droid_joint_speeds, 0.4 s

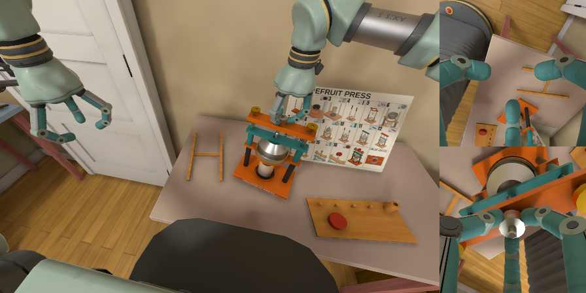R joints 109 21 -94 85 -111 115 7, 526 -77 294, 1 0 -100, -95 -33 -1, 23, tips 0 -20 146, 17 9 145, -17 9 145. L joints 131 73 -99 122 -117 139 49, 333 372 339, 1 0 -100, 64 77 0, 50, tips 0 33 133, 28 -16 134, -28 -16 134. Torso joints 326. Base. Camera 104 19 600, 67 13 -73, 20 -98 0

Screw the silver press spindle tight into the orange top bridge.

[-0.11, -0.01, 0.17, 0.00, -0.23, 0.20, 2.10, 0.94, 0.000, 0.000, 0.000, 0.000, 0.000, 0.000, 0.000, 0.000, 0.000, 0.00, 0.00, 0.00, 0.00, 0.00, 0.00, 0.00, 0.65, 0.000, 0.000, 0.000, 0.000, 0.000, 0.000, 0.000, 0.000, 0.000, 0.000, 0.000, 0.000, 0.000]
